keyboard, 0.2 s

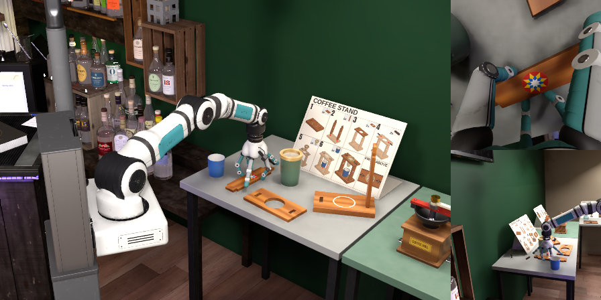R 122 1095 2055, 0 100 0, -82 0 57, 64, tips 0 -38 147, 113 -37 129, 26 36 146, -22 30 146, -113 -37 129. Base. Camera 1110, 0 43 90, 100 -1 0

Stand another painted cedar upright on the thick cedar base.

> x9 thumb 0 7 -3 index 0 0 1 middle -3 -5 -1 ring 2 -3 -2 little 2 0 2
